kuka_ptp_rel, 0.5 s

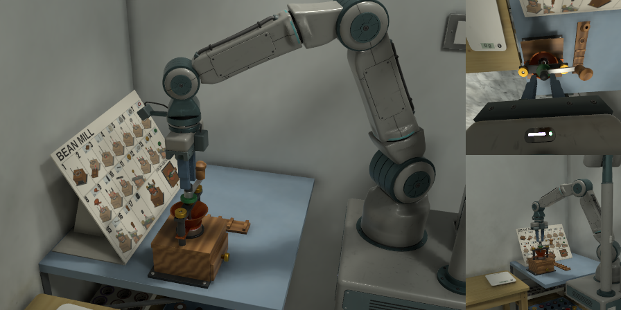R joints -32 18 -11 96 4 67 19, 503 190 220, -2 0 -100, 1 -100 0, 26. Torso joints 432. Camera 169 1090 767, 23 -86 -46, -97 -26 1

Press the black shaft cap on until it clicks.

PTP_REL {A1 -0.16, A2 -0.79, A3 0.05, A4 0.49, A5 -0.35, A6 -0.47, A7 0.28}
GRIP(6.7)
